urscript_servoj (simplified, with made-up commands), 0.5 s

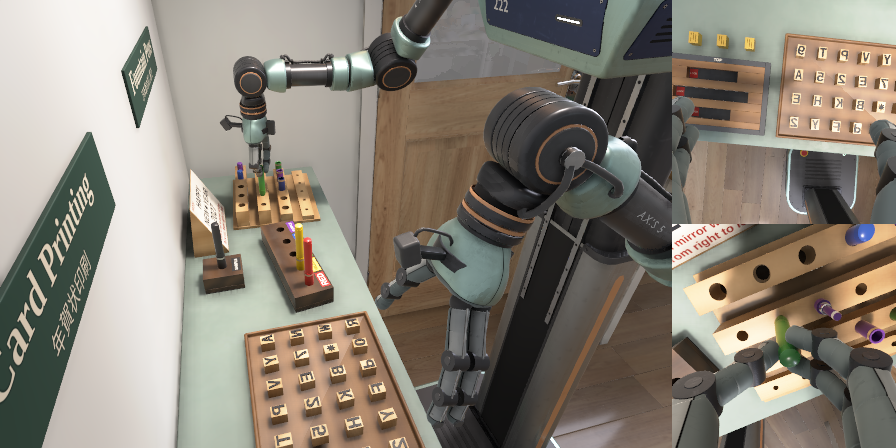R joints 9 31 81 24 -92 109, 456 -464 125, -1 -10 -99, -40 -91 10, 3, tips 0 -11 144, 12 9 146, -12 9 146. L joints -11 15 137 13 -103 101, 401 265 268, 37 0 -93, 0 -100 0, 126, tips 0 75 145, 12 -74 147, -12 -74 147. Torso joints 914. Base. Camera 567 527 625, -25 -79 -56, -95 30 0
right: servoj([0.1595, 0.5338, 1.4190, 0.4247, -1.6048, 1.9053])
right: rq_move(250)
right: set_thumb([0.000, -0.011, 0.144])
right: set_index([0.012, 0.009, 0.146])
right: set_middle([-0.012, 0.009, 0.146])
left: servoj([-0.1916, 0.2555, 2.3850, 0.2220, -1.7912, 1.7593])
left: rq_move(0)
left: set_thumb([0.000, 0.075, 0.145])
left: set_index([0.012, -0.074, 0.147])
left: set_middle([-0.012, -0.074, 0.147])
set_torso([0.914])
set_base([0.000, 0.000, 0.0000])

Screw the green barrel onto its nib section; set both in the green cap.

right: servoj([0.0608, 0.6127, 1.4939, 0.5668, -1.4787, 0.7634])
right: rq_move(255)
right: set_thumb([0.000, 0.006, 0.136])
right: set_index([0.012, -0.004, 0.140])
right: set_middle([-0.012, -0.005, 0.140])
left: servoj([-0.1908, 0.2541, 2.3837, 0.2209, -1.7907, 1.7580])
set_base([0.000, 0.000, 0.0001])
